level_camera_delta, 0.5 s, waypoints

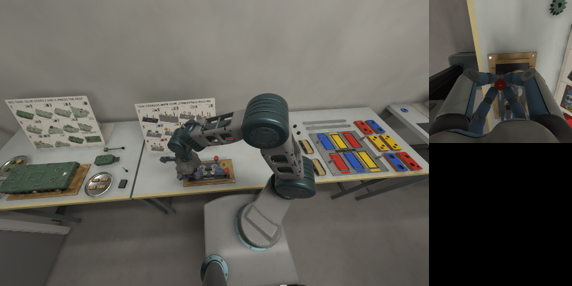R -117 659 289, 0 100 0, 68 0 73, 24, tips 0 -22 157, 22 0 157, 0 22 157, -22 0 158. Base. Camera 755, 0 82 58, 100 0 0

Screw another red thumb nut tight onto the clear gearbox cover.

R500500500500525500495t500502499i494500499m500493498r503500498 B500500500
